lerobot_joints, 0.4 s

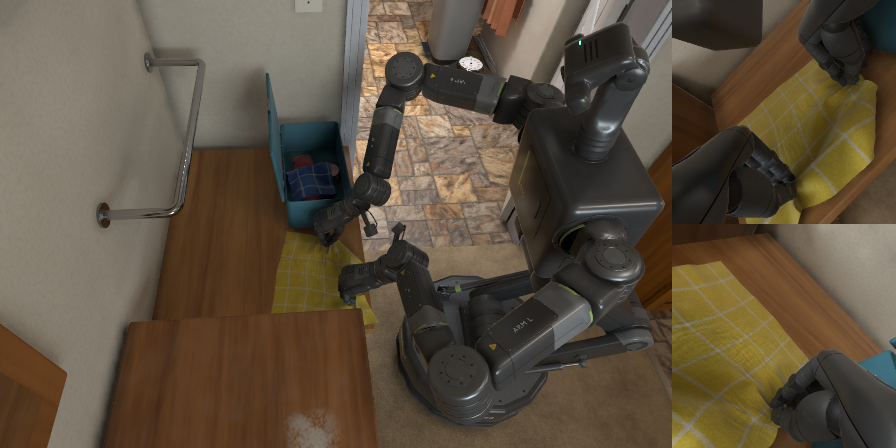R joints 98 25 -118 101 42 -58 90, 537 -64 20, 0 -5 -100, 99 14 0, 0, tips 16 43 124, 21 53 126, 3 47 125, -13 47 122, -27 49 109. L joints 86 37 -105 117 33 -71 89, 470 89 25, 0 0 -100, -99 12 0, 0, tips 15 -44 124, 19 -56 127, 4 -50 126, -13 -47 122, -28 -49 109. Torso joints 198. Base. Camera 544 628 1021, -2 -60 -80, -100 -1 3
{"right_j1.pos": 98.3, "right_j2.pos": 24.5, "right_j3.pos": -117.8, "right_j4.pos": 100.7, "right_j5.pos": 42.3, "right_j6.pos": -58.4, "right_j7.pos": 89.9, "right_grip.pos": 0, "right_thumb_x.pos": 15.6, "right_thumb_y.pos": 42.8, "right_thumb_z.pos": 124.3, "right_index_x.pos": 21.3, "right_index_y.pos": 53.0, "right_index_z.pos": 126.3, "right_middle_x.pos": 2.8, "right_middle_y.pos": 47.1, "right_middle_z.pos": 125.4, "right_ring_x.pos": -12.6, "right_ring_y.pos": 46.8, "right_ring_z.pos": 121.7, "right_little_x.pos": -27.1, "right_little_y.pos": 48.9, "right_little_z.pos": 109.3, "left_j1.pos": 86.3, "left_j2.pos": 36.7, "left_j3.pos": -104.8, "left_j4.pos": 117.1, "left_j5.pos": 32.7, "left_j6.pos": -70.7, "left_j7.pos": 88.9, "left_grip.pos": 0, "left_thumb_x.pos": 15.3, "left_thumb_y.pos": -43.5, "left_thumb_z.pos": 124.2, "left_index_x.pos": 18.9, "left_index_y.pos": -55.7, "left_index_z.pos": 127.0, "left_middle_x.pos": 4.2, "left_middle_y.pos": -49.9, "left_middle_z.pos": 126.0, "left_ring_x.pos": -12.7, "left_ring_y.pos": -46.8, "left_ring_z.pos": 121.6, "left_little_x.pos": -27.6, "left_little_y.pos": -49.2, "left_little_z.pos": 109.1, "t1.pos": 197.7, "forward.pos": 0.0, "left.pos": 0.0, "turn_left.pos": 0.0}

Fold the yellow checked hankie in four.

{"right_j1.pos": 98.3, "right_j2.pos": 24.5, "right_j3.pos": -117.8, "right_j4.pos": 100.7, "right_j5.pos": 42.2, "right_j6.pos": -58.4, "right_j7.pos": 89.9, "right_grip.pos": 41, "right_thumb_x.pos": 14.8, "right_thumb_y.pos": 16.5, "right_thumb_z.pos": 124.6, "right_index_x.pos": 20.5, "right_index_y.pos": 73.7, "right_index_z.pos": 126.6, "right_middle_x.pos": 4.2, "right_middle_y.pos": 77.2, "right_middle_z.pos": 127.0, "right_ring_x.pos": -12.4, "right_ring_y.pos": 77.7, "right_ring_z.pos": 123.4, "right_little_x.pos": -27.9, "right_little_y.pos": 76.6, "right_little_z.pos": 109.1, "left_j1.pos": 86.3, "left_j2.pos": 36.7, "left_j3.pos": -104.8, "left_j4.pos": 117.1, "left_j5.pos": 32.7, "left_j6.pos": -70.7, "left_j7.pos": 88.9, "left_grip.pos": 0, "left_thumb_x.pos": 18.4, "left_thumb_y.pos": -69.1, "left_thumb_z.pos": 111.9, "left_index_x.pos": 19.5, "left_index_y.pos": -34.9, "left_index_z.pos": 118.7, "left_middle_x.pos": 4.7, "left_middle_y.pos": -41.3, "left_middle_z.pos": 121.7, "left_ring_x.pos": -12.6, "left_ring_y.pos": -47.0, "left_ring_z.pos": 121.6, "left_little_x.pos": -27.5, "left_little_y.pos": -49.4, "left_little_z.pos": 109.1, "t1.pos": 197.7, "forward.pos": 0.0, "left.pos": 0.0, "turn_left.pos": 0.0}
